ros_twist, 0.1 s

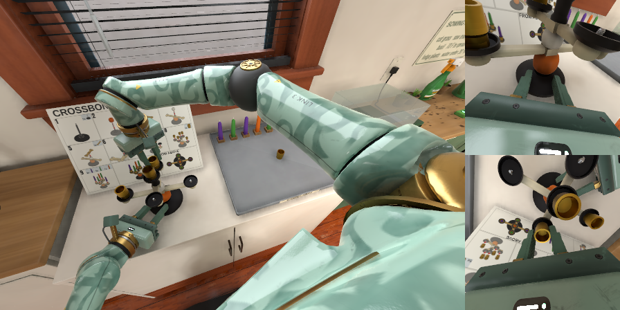R 580 -53 148, 0 1 -100, -32 95 1, 29. L 499 0 27, 57 -76 -30, -80 -60 0, 41. Base. Head -37 48. Camera 152 -47 552, 54 -40 -74, -60 -80 0

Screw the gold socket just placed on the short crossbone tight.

right_twist: {linear: {x: 0.000, y: 0.000, z: 0.000}, angular: {x: -0.02, y: -0.01, z: -2.10}}
right_gripper: {position: 0.000}
left_twist: {linear: {x: 0.000, y: 0.000, z: 0.000}, angular: {x: 0.00, y: 0.00, z: 0.00}}
left_gripper: {position: 0.040}
cmd_vel: {linear: {x: 0.000, y: 0.000}, angular: {z: 0.00}}
head: {pan: 0.00, tilt: 0.00}
